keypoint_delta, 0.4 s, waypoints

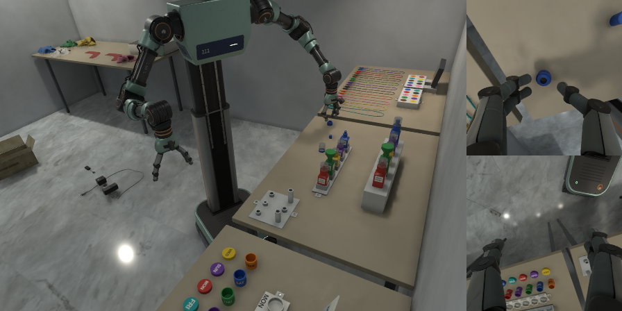R -294 674 969, 0 100 0, 76 0 65, 126, tips 0 -75 146, 12 74 147, -12 74 147. L 467 845 1601, 3 100 2, -84 4 -55, 40, tips 0 29 146, 12 -28 147, -12 -28 147. Base. Camera 897, -5 55 83, 100 9 0

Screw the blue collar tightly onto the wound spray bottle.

R500500500i500500500m500500500 L499517500496501498504500503t500500500i500500500m500499500 B500500500
